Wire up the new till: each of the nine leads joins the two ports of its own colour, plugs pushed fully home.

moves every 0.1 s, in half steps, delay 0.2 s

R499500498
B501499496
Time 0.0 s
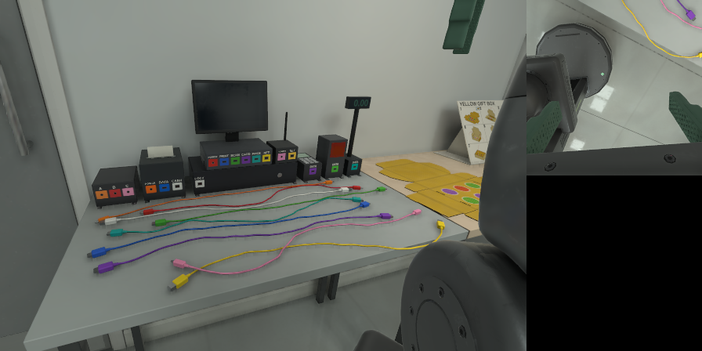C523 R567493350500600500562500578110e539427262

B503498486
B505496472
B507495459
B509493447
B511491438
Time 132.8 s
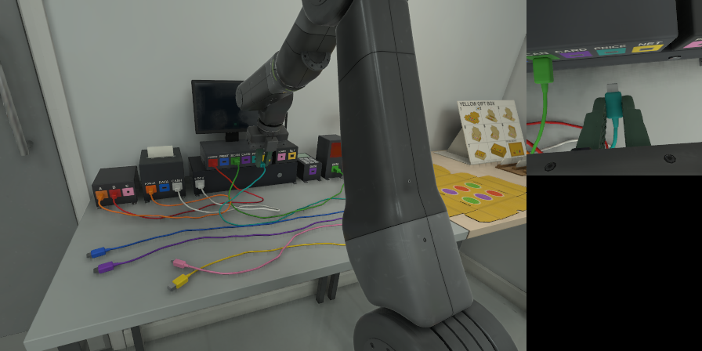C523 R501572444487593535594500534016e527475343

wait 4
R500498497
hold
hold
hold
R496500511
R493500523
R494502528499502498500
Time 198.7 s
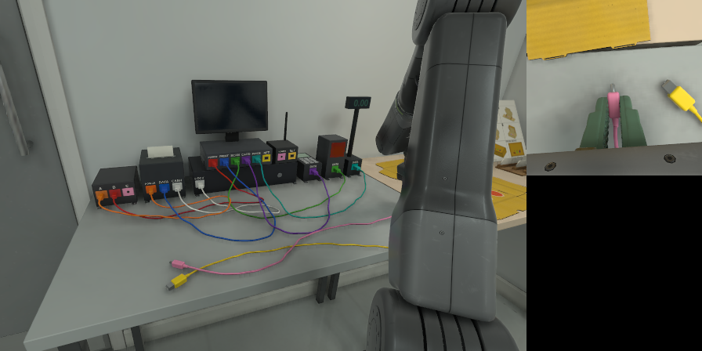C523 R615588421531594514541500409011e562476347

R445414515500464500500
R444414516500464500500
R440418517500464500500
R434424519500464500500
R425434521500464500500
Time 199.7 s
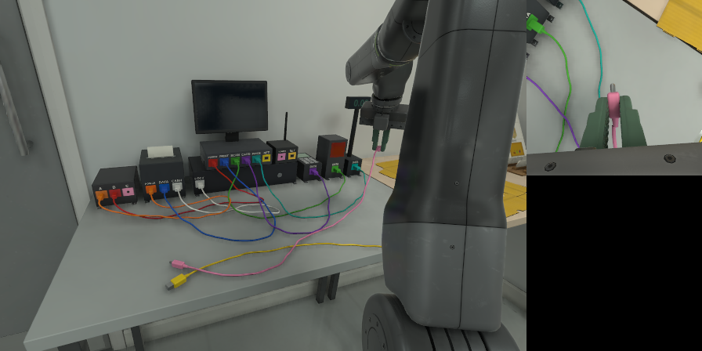C523 R581551431517594531588500452011e550467328

R400508528501464502500
R401514526501464502500
R403522525500464500500
R406532523500464500500
R409542523500464500500
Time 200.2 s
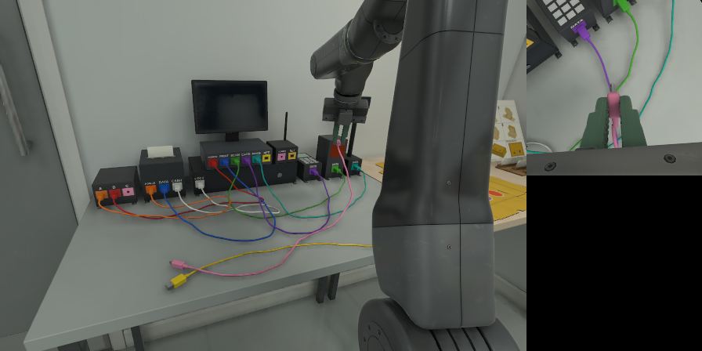C523 R551552440505594535599499489011e543469333

R415550521500464503500
R419552520500464503500
R425550518500466500500
R446544519500472500500
R470536521501480502500
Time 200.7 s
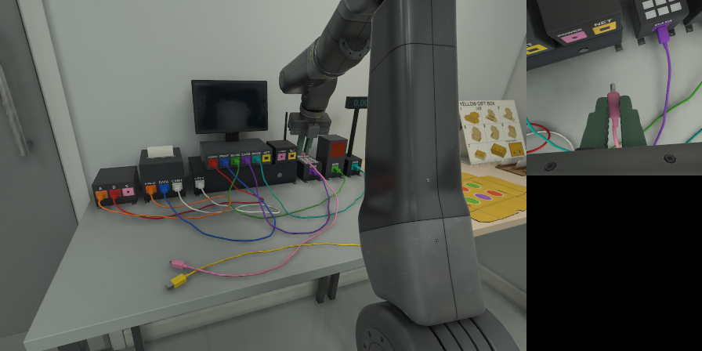C523 R530564446494594534598500519011e537472341

R486522521501490502500
R494508518
R496500511
hold
hold
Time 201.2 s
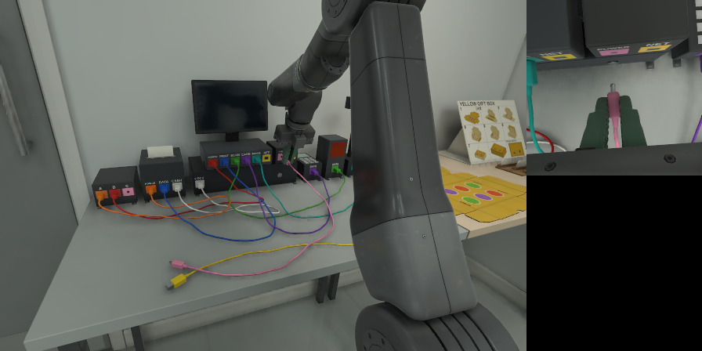C523 R521572452488594533594500534011e534477349

hold
hold
R500498497
hold
R503498498
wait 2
R499498498
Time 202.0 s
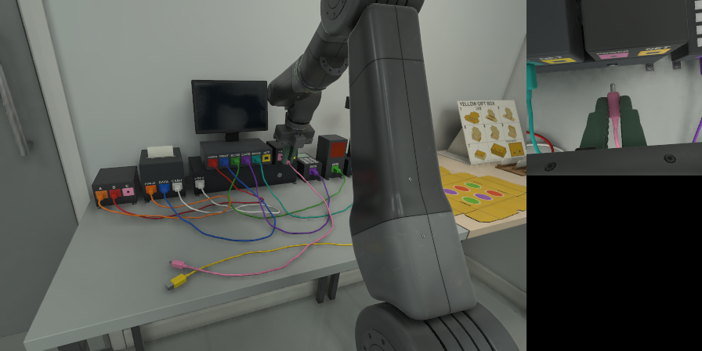C523 R522572452488594533594500534011e533477349

R498498501
R496498511
R494498522
R494498525
R494498525
R493498521503498500500
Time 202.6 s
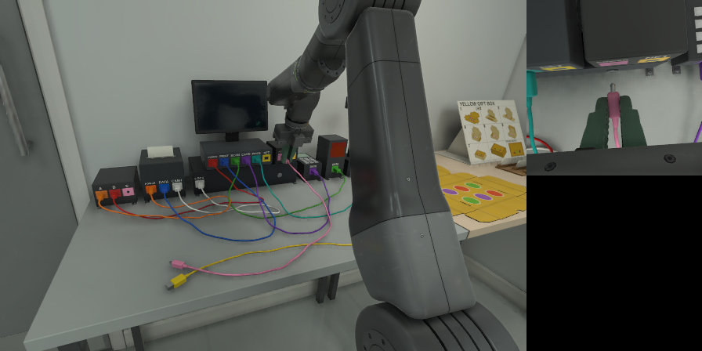C523 R521572455488594533594500534011e533479351

R492498519
R492498519
R490496526
R488498530
R486498534
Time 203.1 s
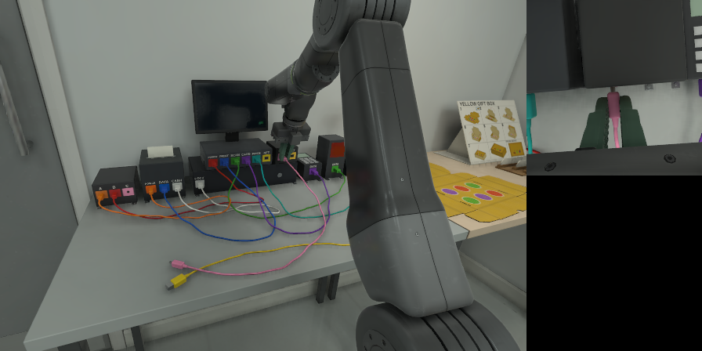C523 R520572460489594532594500535011e532482356

R488498527
R490498526
R494498512504500502500
R500498497
R501498494503500500500
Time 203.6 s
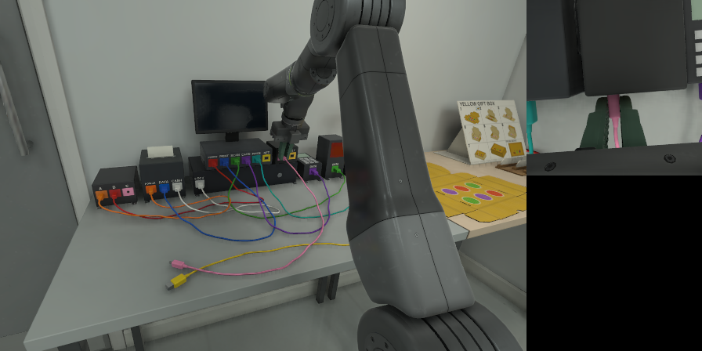C523 R519572461489595530594500535011e531483357

hold
hold
R498498497500500500510
R499498496500500500507
hold
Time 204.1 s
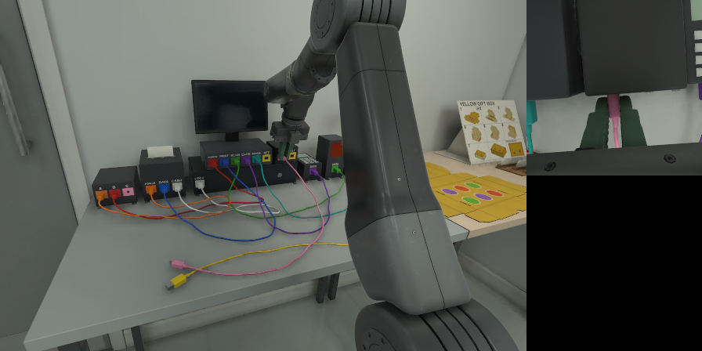C523 R519572461489594531594499535011e532482356

hold
hold
hold
hold
R500498500
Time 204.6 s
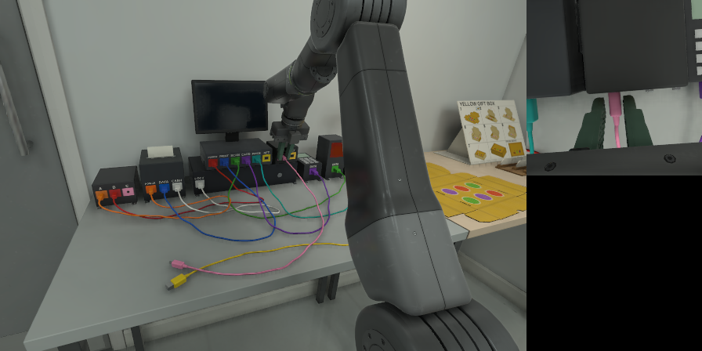C523 R519572460489594531594499535018e532482356

hold
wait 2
R503484490
R504468479500498500500
R504454456501490502500
R499454434501484502500
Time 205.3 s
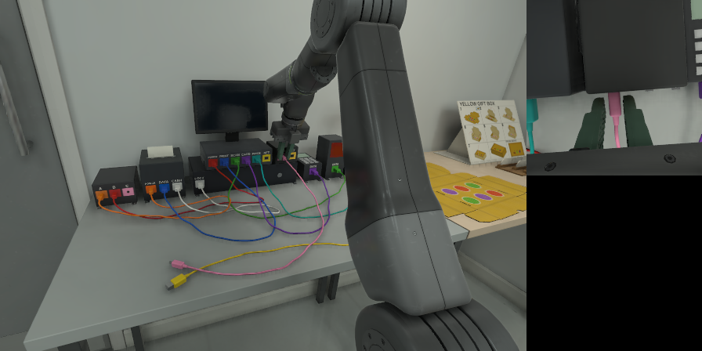C523 R519570459489594531594499535018e532480354

R477478416500480500500
R453506407500478500506
R442520406500476500500
R440520404500476500500
R442520403500476500500
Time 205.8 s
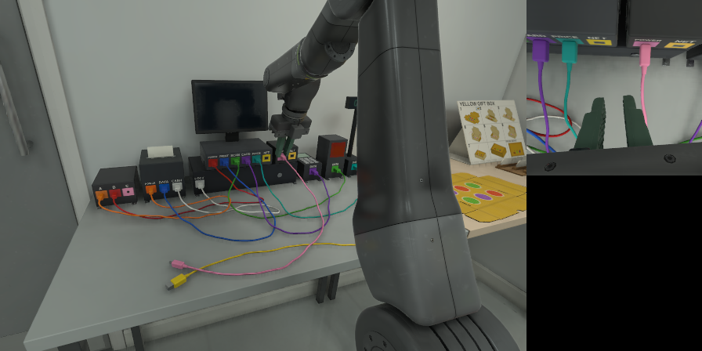C523 R515564442484594530588500548018e534473340

R442520403498476501500
R442522403498476501500
R442522403500478500500
R443520405500478500500
R443520405498476501500
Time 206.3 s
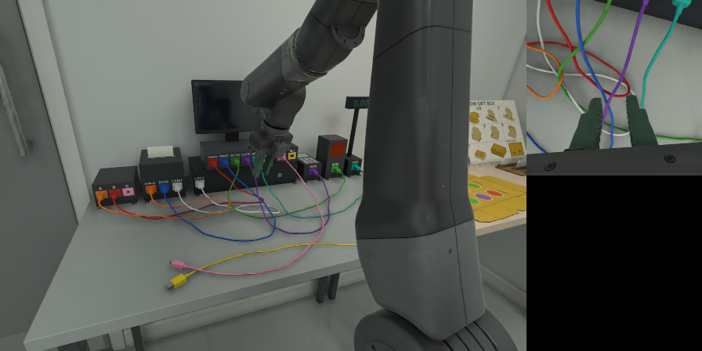C523 R497571414477594525573500568024e533466322

R443520405498476501500
R442520403500476500500
R442520403500476500500
R443520405498476501500
R443522405498476501500
